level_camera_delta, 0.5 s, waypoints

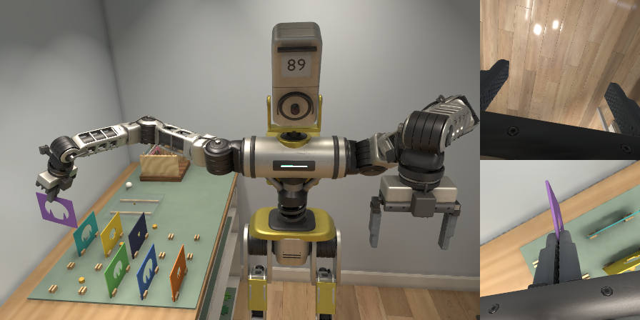R -621 577 1048, -49 85 20, 39 0 92, 2. L 287 429 567, 0 100 0, 99 0 -11, 110. Base. Camera 860, -2 41 91, 100 4 0

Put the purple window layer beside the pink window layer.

R471508641503568503498 L500500500 B500500500
